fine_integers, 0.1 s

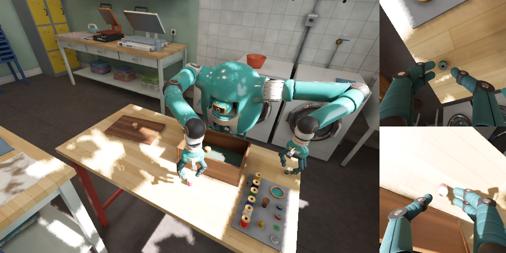R 609 37 68, 1 -3 -100, 55 -83 3, 40, tips 0 -29 146, 12 28 147, -12 28 147. L 329 402 39, 1 3 -100, -44 -90 -4, 29, tips 0 24 145, 12 -23 147, -12 -22 147. Base. Camera 1074 253 679, -73 -36 -58, -46 89 3
60867,3653,6812,29833,8938,25,3980,0,-2878,14557,1151,2800,14694,-1152,2825,14673,32896,40238,3926,-30254,7032,-75,2947,0,2407,14504,1152,-2255,14675,-1151,-2244,14650,0,0,0

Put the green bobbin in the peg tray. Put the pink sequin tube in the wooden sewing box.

60859,3695,6275,29839,8921,71,3992,0,-2890,14556,1152,2815,14690,-1151,2840,14669,32925,40232,3938,-30262,7018,-80,2961,0,2418,14501,1152,-2304,14672,-1151,-2256,14645,16,15,4
